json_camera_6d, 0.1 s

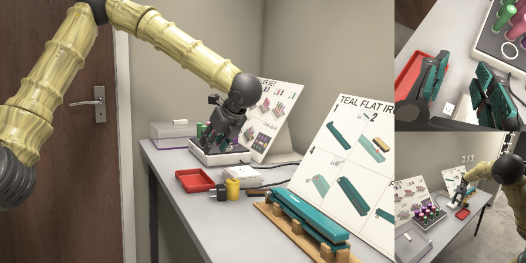R 48 36 1056, -30 60 74, 89 -10 44, 44. Camera 1240, 1 -97 -23
{"arm": {"position": [0.048, 0.036, 1.056], "rotation": [-0.337, -0.797, 0.501, 0.892, -0.100, 0.440], "gripper": 0.044}}

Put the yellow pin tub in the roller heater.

{"arm": {"position": [0.055, 0.042, 1.038], "rotation": [-0.454, -0.752, 0.478, 0.816, -0.135, 0.563], "gripper": 0.044}}
